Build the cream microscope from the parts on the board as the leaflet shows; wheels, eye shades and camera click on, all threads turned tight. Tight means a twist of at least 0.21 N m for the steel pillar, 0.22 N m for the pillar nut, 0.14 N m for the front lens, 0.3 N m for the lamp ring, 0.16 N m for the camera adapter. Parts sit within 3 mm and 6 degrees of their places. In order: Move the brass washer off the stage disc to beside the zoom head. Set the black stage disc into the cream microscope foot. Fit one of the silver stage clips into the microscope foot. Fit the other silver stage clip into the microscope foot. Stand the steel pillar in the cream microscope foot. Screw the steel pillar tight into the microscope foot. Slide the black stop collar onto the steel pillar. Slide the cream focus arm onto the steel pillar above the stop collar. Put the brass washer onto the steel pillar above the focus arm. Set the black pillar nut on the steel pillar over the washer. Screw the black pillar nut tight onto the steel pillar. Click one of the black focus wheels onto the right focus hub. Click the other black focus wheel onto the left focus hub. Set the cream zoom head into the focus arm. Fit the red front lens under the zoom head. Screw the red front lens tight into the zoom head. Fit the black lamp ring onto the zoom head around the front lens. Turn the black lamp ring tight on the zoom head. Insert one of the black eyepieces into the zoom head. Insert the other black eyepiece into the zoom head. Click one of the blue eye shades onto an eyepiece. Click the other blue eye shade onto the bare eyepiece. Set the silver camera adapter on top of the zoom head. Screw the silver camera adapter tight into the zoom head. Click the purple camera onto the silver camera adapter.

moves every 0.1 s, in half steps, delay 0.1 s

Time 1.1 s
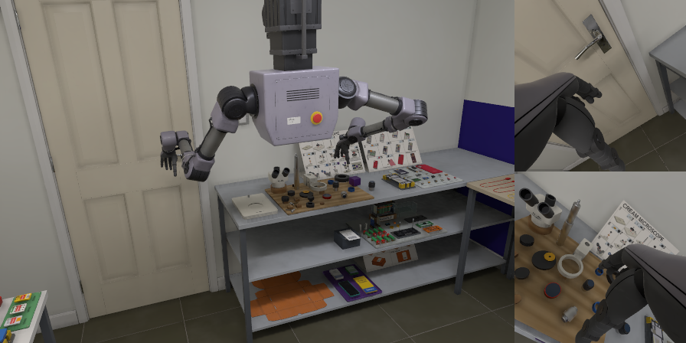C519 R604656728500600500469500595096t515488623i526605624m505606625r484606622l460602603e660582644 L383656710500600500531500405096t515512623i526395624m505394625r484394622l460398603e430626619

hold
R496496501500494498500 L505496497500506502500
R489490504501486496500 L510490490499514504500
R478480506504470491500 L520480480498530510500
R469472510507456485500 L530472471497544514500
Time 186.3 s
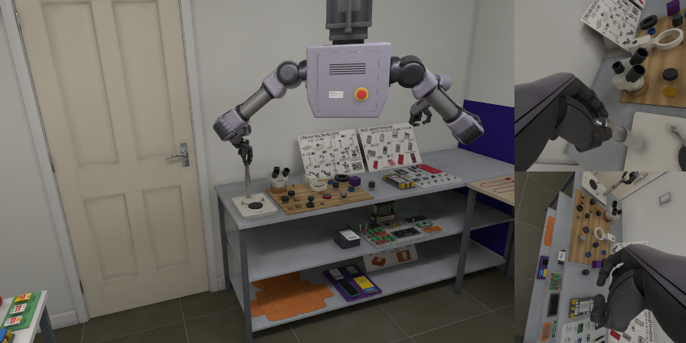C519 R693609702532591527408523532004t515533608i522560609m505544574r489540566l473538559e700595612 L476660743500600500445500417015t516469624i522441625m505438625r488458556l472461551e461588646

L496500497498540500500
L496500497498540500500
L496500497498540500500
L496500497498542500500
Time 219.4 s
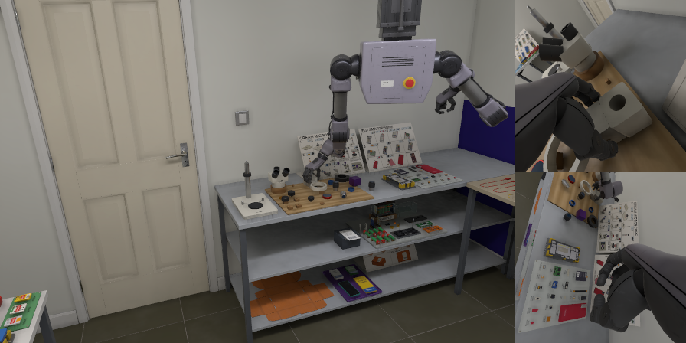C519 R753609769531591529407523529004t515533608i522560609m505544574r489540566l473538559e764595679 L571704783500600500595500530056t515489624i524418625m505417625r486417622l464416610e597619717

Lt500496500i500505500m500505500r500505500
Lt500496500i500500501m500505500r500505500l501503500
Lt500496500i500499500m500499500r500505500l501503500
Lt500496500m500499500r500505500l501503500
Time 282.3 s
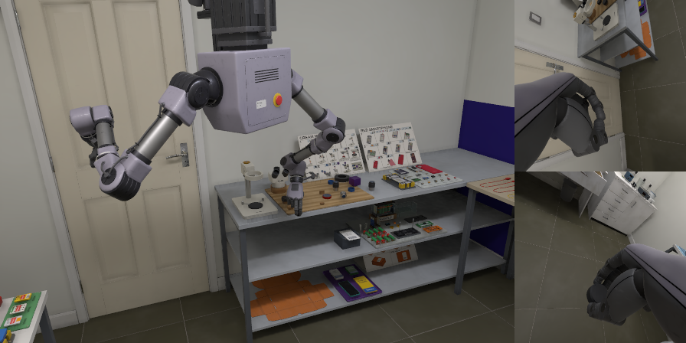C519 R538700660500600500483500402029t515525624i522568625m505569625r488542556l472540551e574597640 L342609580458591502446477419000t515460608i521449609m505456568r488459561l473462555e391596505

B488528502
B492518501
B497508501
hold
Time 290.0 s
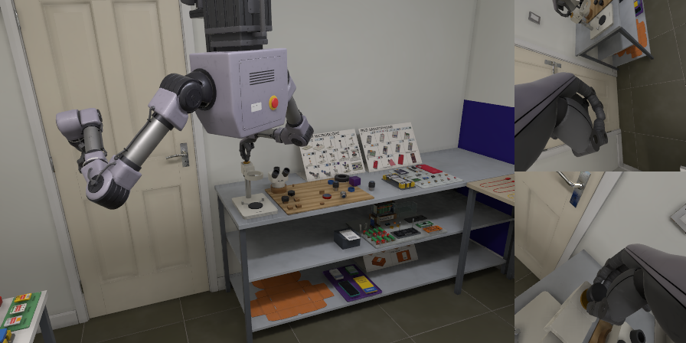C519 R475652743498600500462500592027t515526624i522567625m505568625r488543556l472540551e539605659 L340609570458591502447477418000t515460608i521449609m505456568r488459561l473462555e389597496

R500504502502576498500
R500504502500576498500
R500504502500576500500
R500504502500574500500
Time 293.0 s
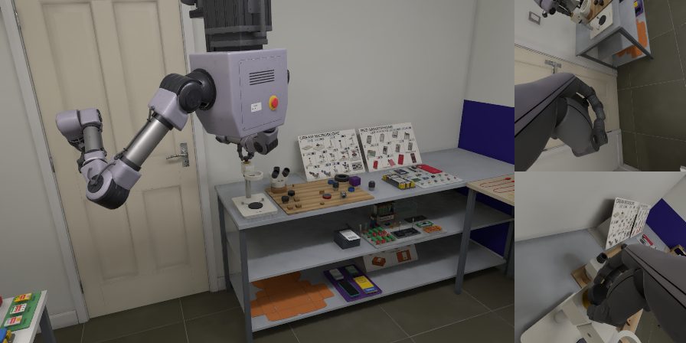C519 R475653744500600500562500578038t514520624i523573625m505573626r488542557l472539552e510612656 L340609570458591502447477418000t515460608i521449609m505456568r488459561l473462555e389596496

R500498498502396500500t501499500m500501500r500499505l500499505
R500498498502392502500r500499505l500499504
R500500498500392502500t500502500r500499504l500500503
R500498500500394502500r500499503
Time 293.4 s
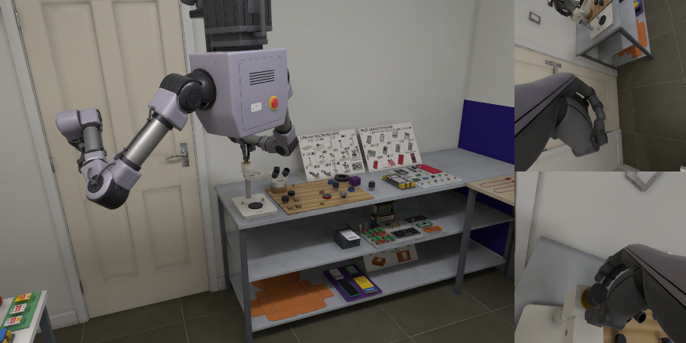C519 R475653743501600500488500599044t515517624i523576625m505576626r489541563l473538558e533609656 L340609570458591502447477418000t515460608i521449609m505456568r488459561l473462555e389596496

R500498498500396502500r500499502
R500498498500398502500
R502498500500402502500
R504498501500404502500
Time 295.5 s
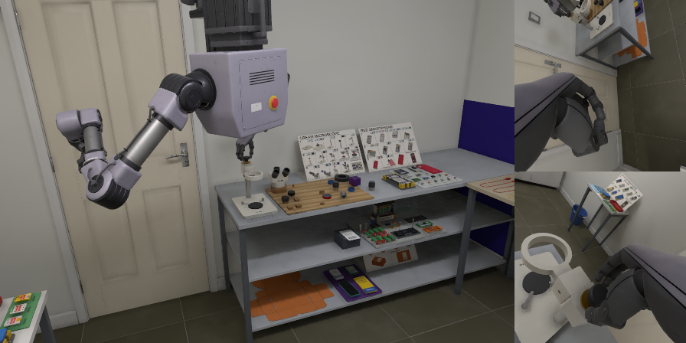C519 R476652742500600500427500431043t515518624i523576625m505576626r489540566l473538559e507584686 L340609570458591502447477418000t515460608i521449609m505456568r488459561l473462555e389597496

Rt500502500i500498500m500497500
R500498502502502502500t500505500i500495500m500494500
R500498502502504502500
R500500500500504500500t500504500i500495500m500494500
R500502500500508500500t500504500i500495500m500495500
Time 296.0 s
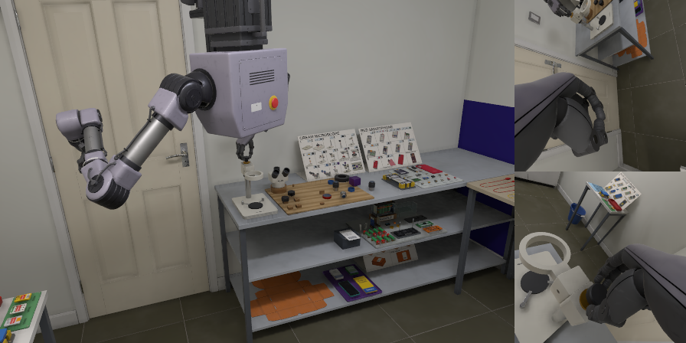C519 R476652743499600501426500433034t515522624i523571625m505570626r489540566l473538559e509585686 L340609570458591502447477418000t515460608i521449609m505456568r488459561l473462555e389597496

R500500502500516500500t500499500i500498500m500499500
R502500500500536500500t501515496i500494498m500493497r500500499l500500499
R500502500500558500500t503530490i499487496m500486494r500500497l500500497
R502502500500582500500t504537485i499483494m500483492
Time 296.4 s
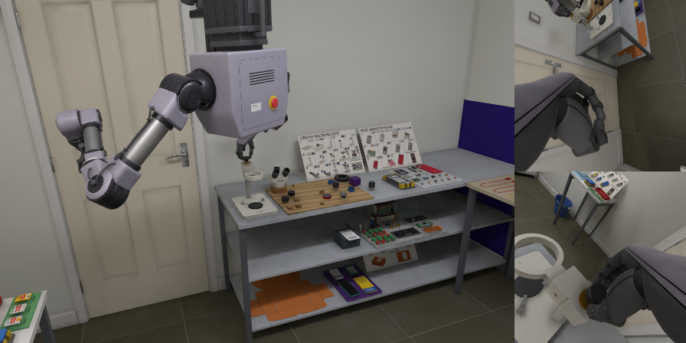C519 R476652743500600501411501454029t514525624i522569625m505568625r489540565l473538558e521590682 L340609570458591502447477418000t515460608i521449609m505456568r488459561l473462555e389596496

R500500500500598502500t505534487r500500497
R498500498500600502500i499482495m500482493r500500497l500500498
R498500498500600502500t505531489i499483496m500483494l500500498
R498500500501596504500t505529490i499485496m500485494r500500497l500500498
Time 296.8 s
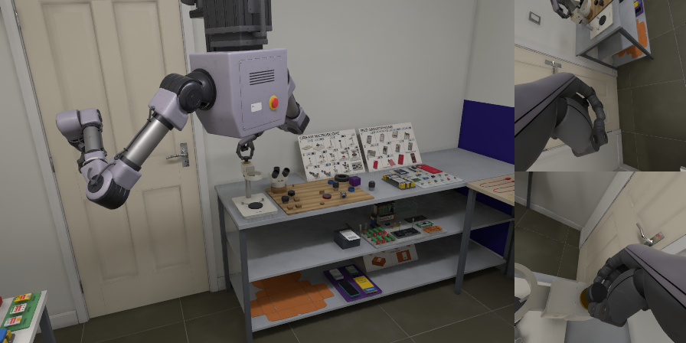C519 R476652743501600500403501526027t514525624i522568625m505568625r489540561l473538555e543593672 L340609570458591502447477418000t515460608i521449609m505456568r488459561l473462555e389596496

R496500499501596504500t504525492i499488496m500487495r500501497l500501498
R496500499502598502500t504521494i499490497m500490496l500501498
R496502501502602500500t504517496i499492498m500491497r500501497l500501498
R496500501502604500500t504516496r500501498l500501498
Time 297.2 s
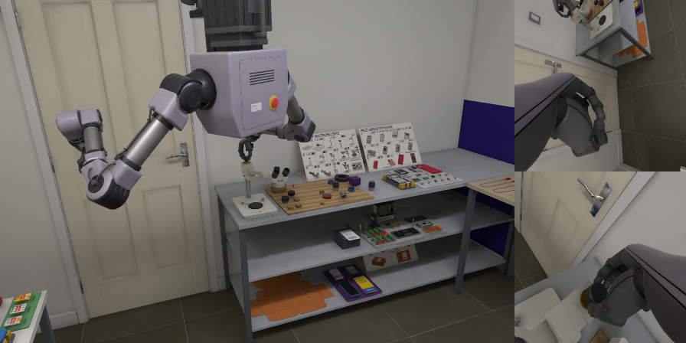C519 R476652743500600500446500584028t514525624i522568625m505568625r488541558l473539553e542603661 L340609570458591502447477418000t515460608i521449609m505456568r488459561l473462555e389597496

R498500502502604500500
R498502502502602500500t503518495i499491498r500501499l500501499
R497500504500606500500t503521494i499490497m500490496r500501499l500501499
R497500504500606498500t503523493i499489497m500489496r500501499
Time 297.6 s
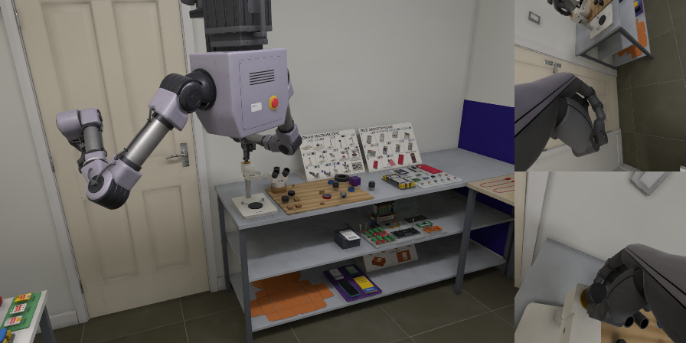C519 R476652743498600500521500598028t514524624i522568625m505567625r488542556l472540551e522612655 L340609570458591502447477418000t515460608i521449609m505456568r488459561l473462555e389597496

R497500504500606498500t504525493i499489497
R498500502500602498500t504526492i499489497m500488496
R498500502498604498500
R498500502498594498500t505525492m500489496
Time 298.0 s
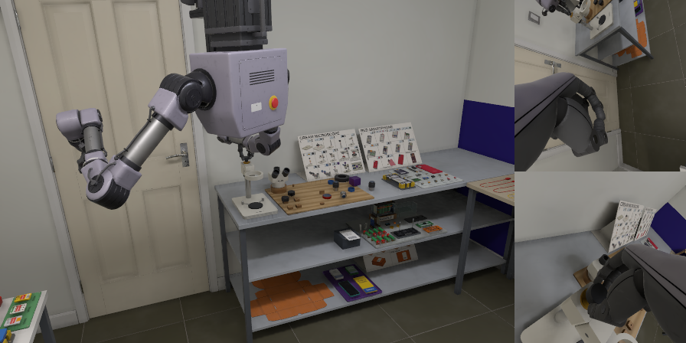C519 R476653743499600501584501555028t514524624i522568625m505567625r488543556l472540551e499609660 L340609570457590502447477418000t515460608i521449609m505456568r488459561l473462555e389597496

R500500502500580498500
R500500502500552498500t505524493
hold
Rt505523493i499490497m500489496
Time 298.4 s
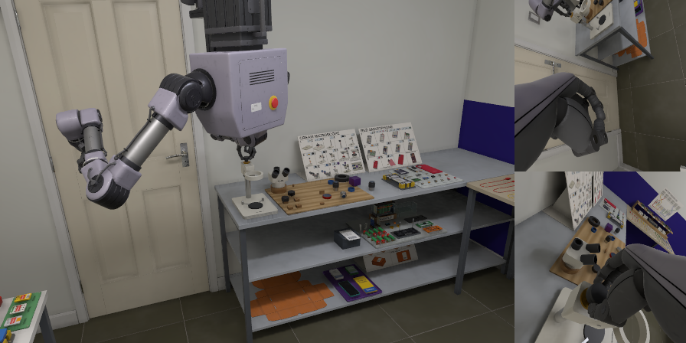C519 R476653743500600501598500518028t514524624i522568625m505567625r488543556l472540551e490602666 L340609570458591502447477418000t515460608i521449609m505456568r488459561l473462555e389597496

Rt505522494
R500500500
hold
R500500502
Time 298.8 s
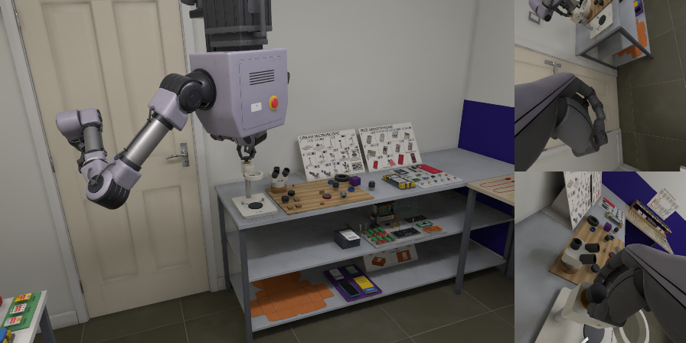C519 R476653743500600501598500518028t515524624i522568625m505567625r488543556l472540551e490602666 L340609570458591502447477418000t515460608i521449609m505456568r488459561l473462555e389597496

hold
hold
R500500502500498500500t502511498i500495499m500495499
R499500504t500501500i500499500m500499500
R499500504500496500500t500499500i500501500m500501500
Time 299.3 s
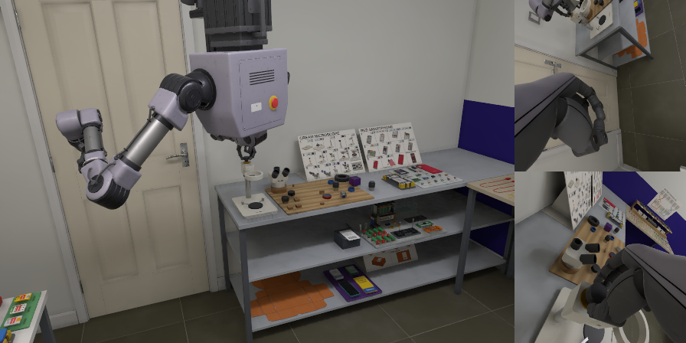C519 R476653743500600501598500519030t514523624i522568625m505567625r488543556l472540551e490602666 L340609570458591502447477418000t515460608i521449609m505456568r488459561l473462555e389597496

R500500502500490500500
R498500502500468500500t501500500i500501500m500501500
R498500500500442500500t501499500i500502500
R498502500500418500500t500495500i500505500m500505500r500500501
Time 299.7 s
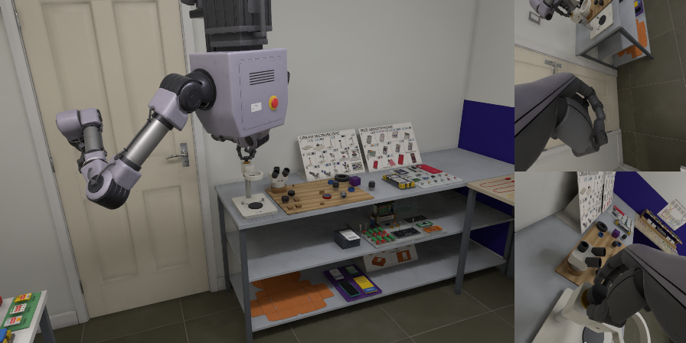C519 R475652744499600501590500543033t515522624i523570625m505570626r488543556l472540551e495607662 L340609570458591502447477418000t515460608i521449609m505456568r488459561l473462555e389597496

R498502500500404500500t500495500i501506500m500507499r500498505l500499504
R500500498500398498500r500497506l501497505
R500500498502398500500t500499500m500503500r500498507l501498506
R500500498502398502500r500499506l500499505
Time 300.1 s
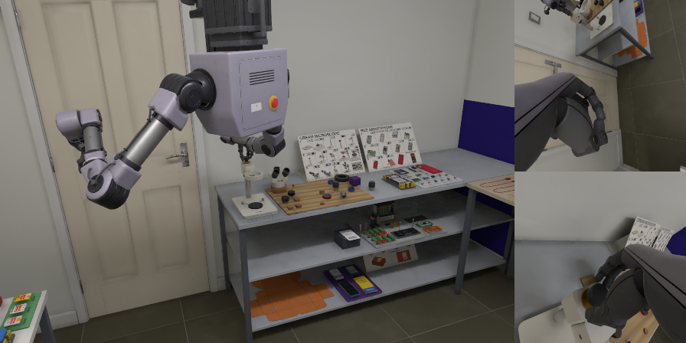C519 R475653743500600500537500593044t515517624i523576625m505577625r489540562l473538556e516613655 L340609570458591502447477418000t515460608i521449609m505456568r488459561l473462555e389596496

R500500498500396500500m500499500r500500504
R500500498500394500500m500499500l500500502
R500498498500394502500
R502498498500396502500r500500501
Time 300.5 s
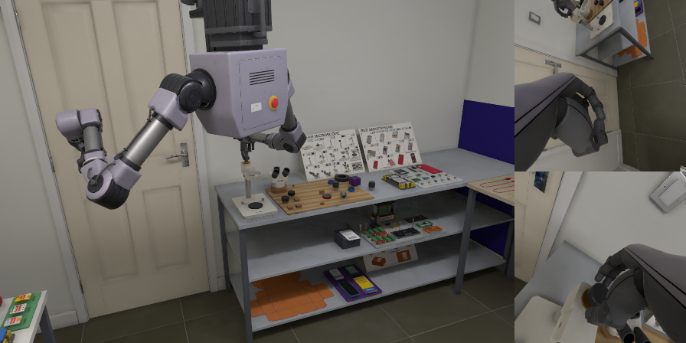C519 R475653743501600501460500592043t515518624i523576625m505576625r489540565l473538559e538606658 L340609570458591502447477418000t515460608i521449609m505456568r488459561l473462555e389596496

R502498500500396502500
R502498500500400502500
R504498503498404502500
R504500503498404502500
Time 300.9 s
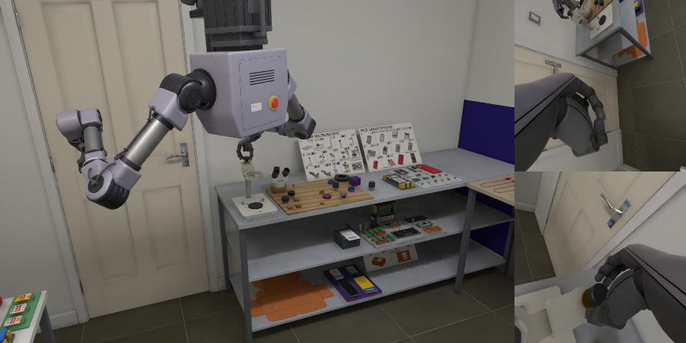C519 R476653742501600501408501539043t515518624i523576625m505576625r489540566l473538559e545595669 L340609570458591502447477418000t515460608i521449609m505456568r488459561l473462555e389597496

R502498502498400502500
R502496502498400500500
R500496502498396500500
R498498500498406500500
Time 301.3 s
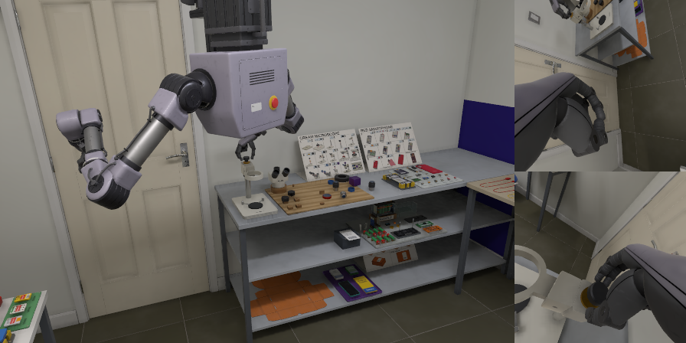C519 R476653743500600502406501465043t515518624i523576625m505576625r489540566l473538559e526591680 L340609570458591502447477418000t515460608i521449609m505456568r488459561l473462555e389597496

R498498498498422500500
R499496496496450499500
R497496495496478497500
hold
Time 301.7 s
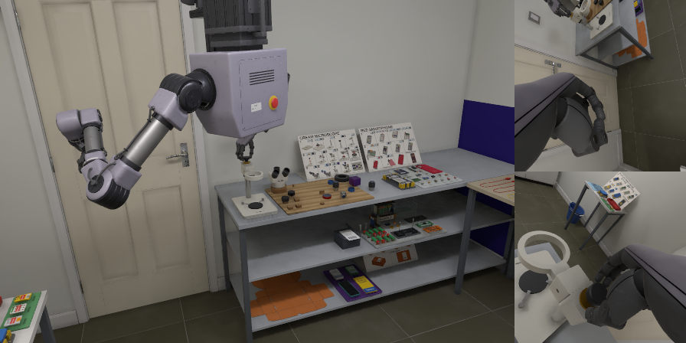C519 R476652743499600501427500432043t515518624i523576625m505576625r489540566l473538559e508585686 L340609570457590502447477418000t515460608i521449609m505456568r488459561l473462555e389597496

hold
R500498500
Rt500504500i500497500m500496500
R502500500498502500500t500505500i499493500m500495500
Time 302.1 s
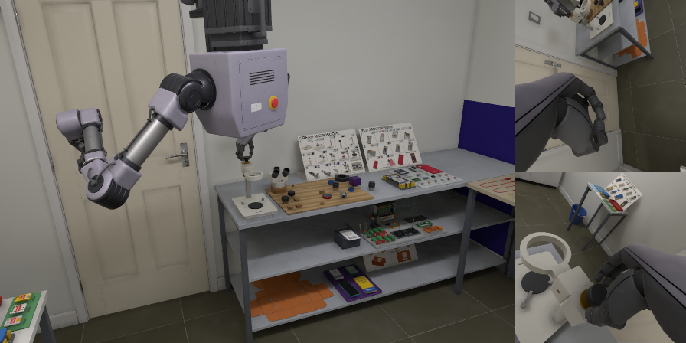C519 R476652742500600501427500432042t515518624i523575625m505575625r489540566l473538559e508585686 L340609570458591502447477418000t515460608i521449609m505456568r488459561l473462555e389597496

R500500500498504500500i500496500m500495500
R500498500500508500500t500504500i500496500m500495500
R500500500500516500500t500504500i500496500m500495500
R500502500500536500500t500499500
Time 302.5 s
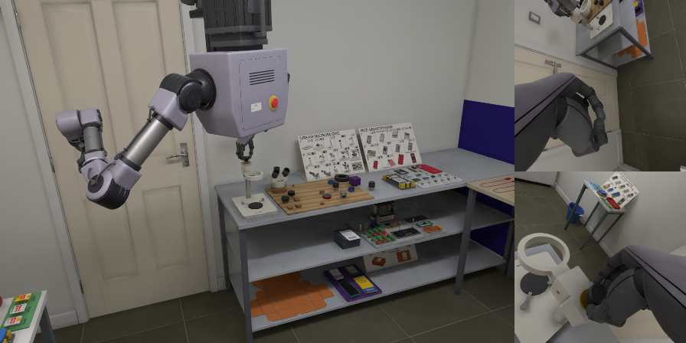C519 R476652743500600500422500437032t514522624i522569625m505569625r489540566l473538559e511586685 L340609570458591502447477418000t515460608i521449609m505456568r488459561l473462555e389596496

R500502500502560500500t501507499i500498500m500497499
R502502498500580500500t503524493i499491497m500490496r500500497l500500498
R502500500500594500500t504537486i499484495m500484493
R500500500500600502500m500483492r500500497l500500497
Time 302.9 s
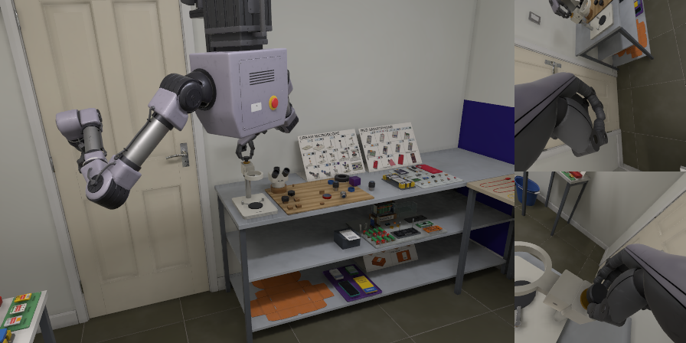C519 R476653743502600500401502489028t515525624i522569625m505569625r489540564l473538558e534592677 L340609570458591502447477418000t515460608i521449609m505456568r488459561l473462555e389596496

R498500498502600502500t504533488i499482495m500482493r500500497
R496500499502600502500t504531489i499483495r500500497l500500498
R498500500502596502500t504528491i499485496m500484494r500500497l500500498
R498500500502598502500t504525492i499488497m500487495r500500497l500500498
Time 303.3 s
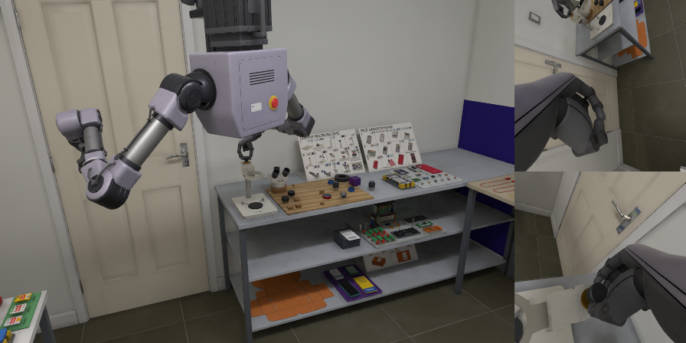C519 R476653743501600499419501558028t514525624i522568625m505568625r489540561l473538555e545597666 L340609570458591502447477418000t515460608i521449609m505456568r488459561l473462555e389596496

R498500502502602500500t504521494i499490497m500489496l500501498
R498500502502602500500t503517496i499492498m500490497r500501497l500501498
R498500502502604498500t503515496l500501498
R500500502502606498500m500491497l500501498
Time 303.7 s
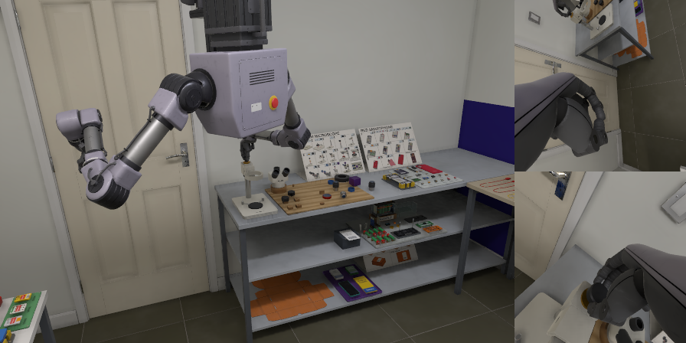C519 R475653743499600499482501598029t515525624i522568625m505568625r488541557l473539553e534609656 L340609570458591502447477418000t515460608i521449609m505456568r488459561l473462555e389597496

R500500502502606498500t502517496m500490497r500501499
R500500502500582498500t502520494i499490497m500489496l500501499
R498498502500554498500t502522493i499489497r500502499
R500500500500484500500m500488495
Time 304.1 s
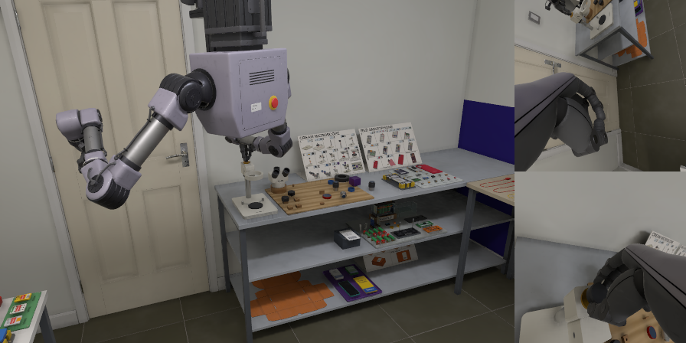C519 R475653743499600500542500591029t514525624i522568625m505568625r488542556l472540551e515613655 L340609570458591502447477418000t515460608i521449609m505456568r488459561l473462555e389597496

hold
Rm500488496
hold
hold
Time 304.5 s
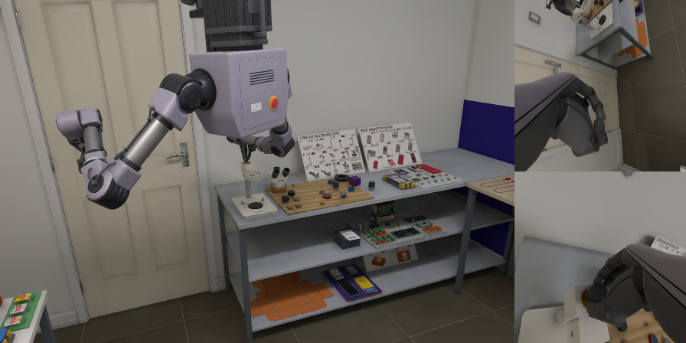C519 R475653743499600500528500596028t515525624i522568625m505568625r488543556l472540551e520612655 L340609570458591502447477418000t515460608i521449609m505456568r488459561l473462555e389597496

R500498502500506498500t502524493i499488497m500487495
R500498502500514498500
R500498502502532498500
R500498502500548498500i499489497m500488495
